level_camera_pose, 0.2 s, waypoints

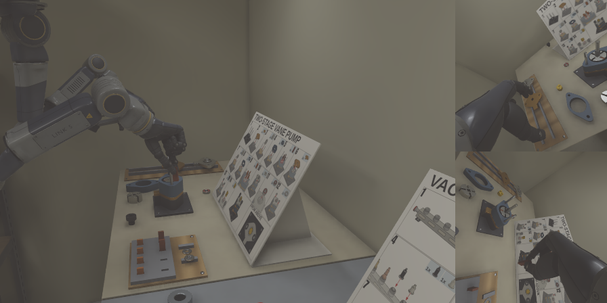R -135 276 847, 37 93 -3, 34 -11 93, 0, tips 15 38 124, 17 53 125, 6 44 63, -10 42 56, -22 42 51. L -325 257 1261, 1 100 0, -97 1 -23, 81, tips 15 1 124, 24 -95 126, 7 -95 126, -10 -40 66, -22 -39 60. Base. Camera 1308, -1 27 96, 100 2 0
R466569462537593497534489593000t500500500i500500500m500500500r500500500l500500500 L419564565501600500403501477081t500500500i500500500m500500500r500500500l500500500 B500500500

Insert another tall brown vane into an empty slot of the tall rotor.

R466564474540591490553486584001t501512496i502489496r499501499 Lt500501500l501500499
